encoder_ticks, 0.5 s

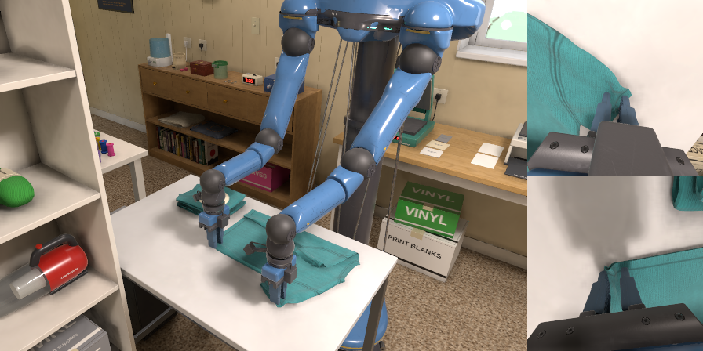R joints -5 23 71 0 -94 -86, 574 -168 14, 0 0 -100, -100 -3 0, 20. L joints -9 39 44 0 -83 100, 642 131 15, 0 0 -100, 100 3 0, 16. Torso joints 706. Base. Camera 1320 591 823, -70 -54 -47, -61 79 2
1987,2314,2851,2050,977,1066,20,1951,2494,2547,2048,1103,3190,16,706,0,0,2048

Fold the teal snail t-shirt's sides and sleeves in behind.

1987,2315,2846,2050,982,1066,7,1951,2498,2534,2048,1112,3190,7,706,0,0,2048
